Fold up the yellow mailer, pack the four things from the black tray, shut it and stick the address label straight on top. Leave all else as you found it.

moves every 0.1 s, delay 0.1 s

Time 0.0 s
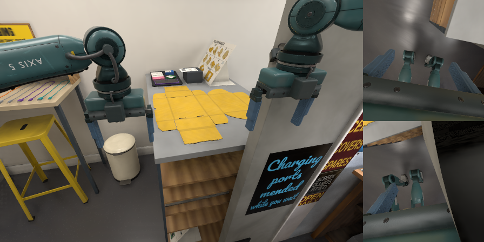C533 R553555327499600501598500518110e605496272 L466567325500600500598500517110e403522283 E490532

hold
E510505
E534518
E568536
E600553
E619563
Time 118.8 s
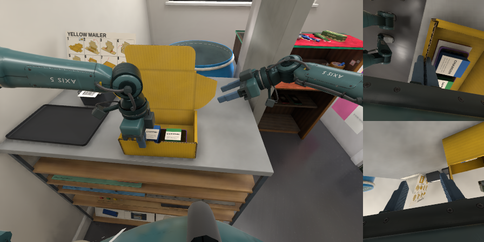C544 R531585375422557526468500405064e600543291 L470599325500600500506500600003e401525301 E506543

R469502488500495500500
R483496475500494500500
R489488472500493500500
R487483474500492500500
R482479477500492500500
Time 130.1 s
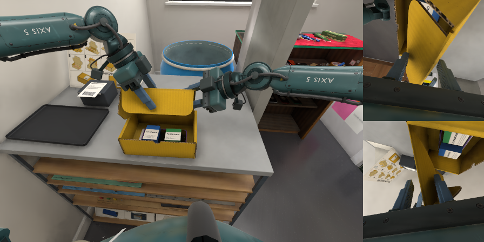C544 R499574352420551532495547412050e602532289 L480572344545589497507500600057e397522298 E506543

hold
hold
hold
R511501500500500500525
R533501503e520509485
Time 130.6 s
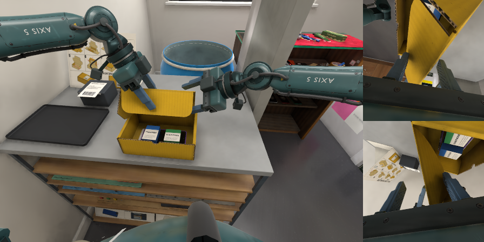C544 R500574352420551532495548412079e603532288 L480572344545589496507501600057e397522298 E506543

R546503508498501500500 Le500497499
R543505513495501499500
R527510520490501498500
R512513529485501496500
R502515535482501495500
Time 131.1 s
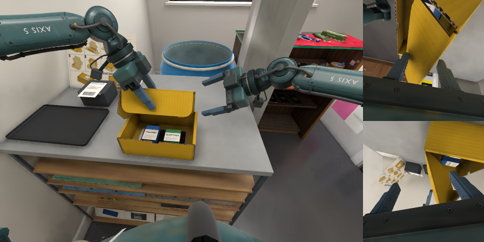C544 R518577358422556528494539408100e606537286 L480572344545589496507501600057e397522298 E506543

R498515536481502494500
R498514533483502495500
R499512529486502496500
R500511527487502496500
R495513521490502496500
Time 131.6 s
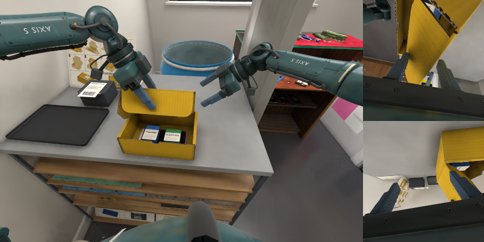C544 R517583373427567512495512401100e587539298 L480572344545589496507501600057e397522297 E506543

R487517516493501498500
R481520513496501499500
R477521509498501499500
R475521503 L500502501500500500510
R478517497 L500507499
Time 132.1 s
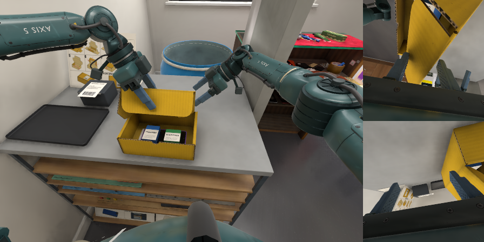C544 R508592381429571504493500400100e557548304 L480572344545589496507501600057e398522298 E506543

R484510492 L500516496500500500527
R491504492 L499521494
R496501496 L499522494
L499521496
L499525499499500500517
